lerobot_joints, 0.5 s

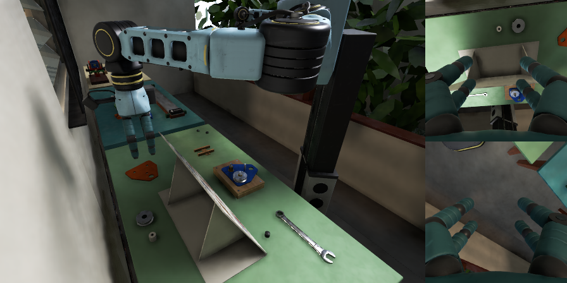R joints 90 118 -83 136 -85 95 -153, 264 -428 384, 0 0 -100, 99 -17 1, 56, tips 19 -36 130, 19 36 131, -19 36 131, -19 -36 131. L joints 76 80 -74 99 -92 93 -40, 442 434 356, 0 0 -100, 53 -85 0, 61, tips 19 39 131, 19 -39 131, -19 -39 131, -19 39 131. Torso joints 934. Base. Camera 196 853 620, 15 -85 -50, -99 -16 -2
{"right_j1.pos": 90.5, "right_j2.pos": 118.3, "right_j3.pos": -83.2, "right_j4.pos": 135.5, "right_j5.pos": -85.3, "right_j6.pos": 94.9, "right_j7.pos": -153.1, "right_grip.pos": 50, "right_thumb_x.pos": 19.0, "right_thumb_y.pos": -36.4, "right_thumb_z.pos": 130.4, "right_index_x.pos": 18.6, "right_index_y.pos": 36.2, "right_index_z.pos": 130.9, "right_middle_x.pos": -18.6, "right_middle_y.pos": 36.1, "right_middle_z.pos": 130.6, "right_ring_x.pos": -18.6, "right_ring_y.pos": -36.3, "right_ring_z.pos": 130.6, "left_j1.pos": 76.4, "left_j2.pos": 80.1, "left_j3.pos": -74.0, "left_j4.pos": 98.7, "left_j5.pos": -92.0, "left_j6.pos": 92.8, "left_j7.pos": -39.7, "left_grip.pos": 55, "left_thumb_x.pos": 18.6, "left_thumb_y.pos": 38.8, "left_thumb_z.pos": 130.9, "left_index_x.pos": 18.6, "left_index_y.pos": -38.6, "left_index_z.pos": 130.8, "left_middle_x.pos": -18.6, "left_middle_y.pos": -38.6, "left_middle_z.pos": 130.8, "left_ring_x.pos": -18.6, "left_ring_y.pos": 38.5, "left_ring_z.pos": 130.8, "t1.pos": 933.5, "forward.pos": 0.0, "left.pos": 0.0, "turn_left.pos": 0.0}

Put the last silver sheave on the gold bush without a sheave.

{"right_j1.pos": 90.4, "right_j2.pos": 118.4, "right_j3.pos": -83.3, "right_j4.pos": 135.5, "right_j5.pos": -85.3, "right_j6.pos": 94.9, "right_j7.pos": -153.2, "right_grip.pos": 51, "right_thumb_x.pos": 19.1, "right_thumb_y.pos": -36.9, "right_thumb_z.pos": 130.4, "right_index_x.pos": 18.6, "right_index_y.pos": 36.4, "right_index_z.pos": 130.9, "right_middle_x.pos": -18.6, "right_middle_y.pos": 36.0, "right_middle_z.pos": 130.6, "right_ring_x.pos": -18.6, "right_ring_y.pos": -36.4, "right_ring_z.pos": 130.6, "left_j1.pos": 76.4, "left_j2.pos": 80.1, "left_j3.pos": -74.0, "left_j4.pos": 98.8, "left_j5.pos": -92.0, "left_j6.pos": 92.8, "left_j7.pos": -39.5, "left_grip.pos": 55, "left_thumb_x.pos": 18.6, "left_thumb_y.pos": 39.3, "left_thumb_z.pos": 130.6, "left_index_x.pos": 18.6, "left_index_y.pos": -38.9, "left_index_z.pos": 130.8, "left_middle_x.pos": -18.6, "left_middle_y.pos": -38.9, "left_middle_z.pos": 130.8, "left_ring_x.pos": -18.6, "left_ring_y.pos": 38.9, "left_ring_z.pos": 130.8, "t1.pos": 933.5, "forward.pos": -2.0, "left.pos": 45.7, "turn_left.pos": -11.7}
